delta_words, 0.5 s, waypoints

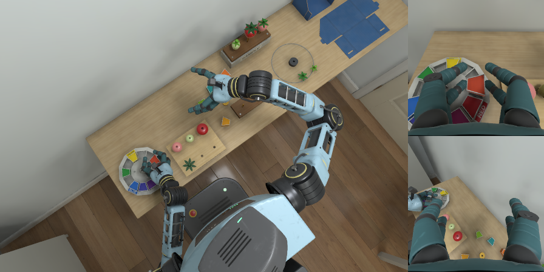R -14 865 317, -80 58 14, 6 -14 99, 112, tips 19 -66 131, 19 66 131, -19 66 131, -19 -66 131. L -195 1131 126, -49 57 66, 81 1 59, 29, tips 19 23 131, 19 -23 131, -19 -24 131, -19 24 131. Base. Camera 1213, 1 98 19, 100 -1 0

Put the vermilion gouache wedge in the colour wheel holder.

R right 0 tipaway 0 L down 14 tipnear 1 tipright 1 open 1t500501500i500500501m500505499r500495499 B500501500
